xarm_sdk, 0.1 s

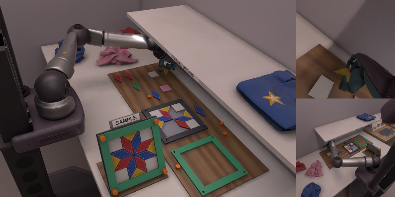R 683 210 42, 0 0 -100, 100 5 0, 17, tips 17 24 107, 17 68 108, 7 44 68, -10 41 61, -21 40 55. Base. Camera -6 -810 851, 38 67 -64, 89 -45 7
arm.set_servo_cartesian([683.4, 210.2, 42.2, 179.8, -0.1, 92.7])
arm.set_gripper_position(151)
arm.move_thumb(17.5, 23.9, 106.6)
arm.move_index(17.5, 68.4, 108.2)
arm.move_middle(6.5, 43.7, 67.9)
arm.move_ring(-9.8, 40.8, 60.7)
arm.move_little(-21.3, 40.3, 55.0)
base.move(0.0, 0.0, 0.0)

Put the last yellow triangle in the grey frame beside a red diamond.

arm.set_servo_cartesian([638.2, 176.5, 51.3, 179.8, 0.0, 102.7])
arm.set_gripper_position(118)
arm.move_thumb(17.2, 25.5, 105.4)
arm.move_index(17.5, 63.5, 106.7)
arm.move_middle(6.5, 43.6, 68.3)
arm.move_ring(-9.9, 40.6, 61.2)
arm.move_little(-20.9, 40.5, 54.7)
base.move(-0.1, 0.1, 0.0)
